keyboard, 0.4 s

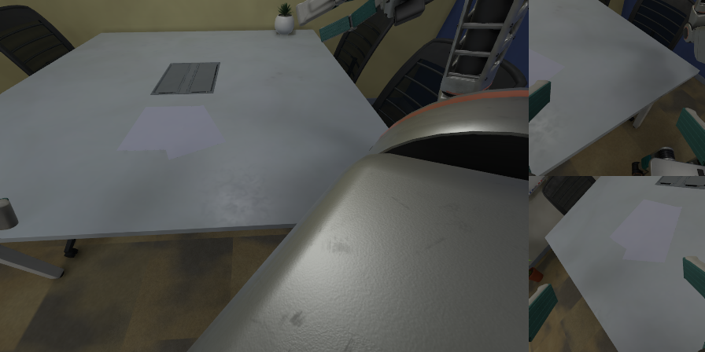R 86 101 444, -85 47 26, 45 37 81, 144. L -275 152 141, 61 42 67, 74 -1 -67, 144. Camera 487, 0 76 65, 100 0 0

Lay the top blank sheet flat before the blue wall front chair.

R> a26 r7 w21 k5 q4 j3
